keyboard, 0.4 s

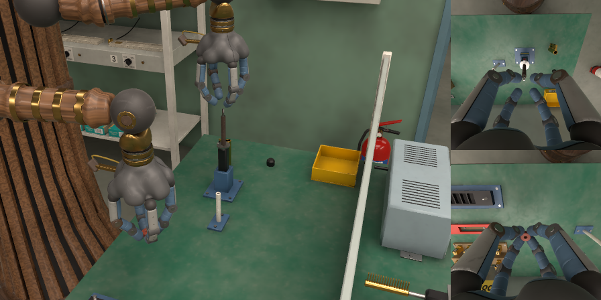R -170 641 761, 0 100 0, 91 0 42, 14, tips 0 -17 178, 17 0 178, 0 16 178, -17 -1 178. L -9 493 1127, 0 100 0, -42 0 91, 32, tips 0 26 179, 26 0 179, 0 -26 179, -26 0 179. Camera 1550, 0 50 86, 100 1 0

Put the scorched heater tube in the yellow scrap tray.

R> x14 L> f45 s3
